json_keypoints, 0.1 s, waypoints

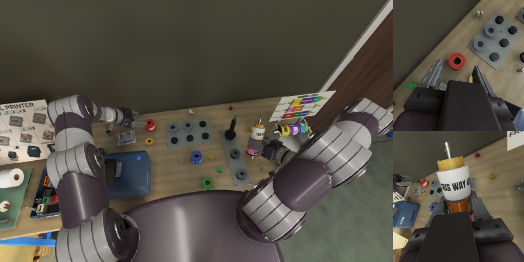R 373 -341 160, 79 40 -46, 21 -88 -42, 55. L 614 180 119, 33 -57 -75, -87 -50 0, 71. Base. Camera 12 -13 902, 52 -9 -85, -16 -99 0
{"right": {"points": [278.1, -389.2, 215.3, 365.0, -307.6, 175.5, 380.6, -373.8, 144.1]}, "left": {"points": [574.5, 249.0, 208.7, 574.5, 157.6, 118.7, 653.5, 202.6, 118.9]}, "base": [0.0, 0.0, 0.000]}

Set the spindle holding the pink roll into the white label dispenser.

{"right": {"points": [271.9, -422.3, 228.4, 363.8, -348.8, 188.6, 367.3, -401.6, 151.5]}, "left": {"points": [574.1, 249.8, 208.7, 574.1, 158.3, 118.8, 653.1, 203.3, 119.0]}, "base": [0.1, 0.0, 0.001]}
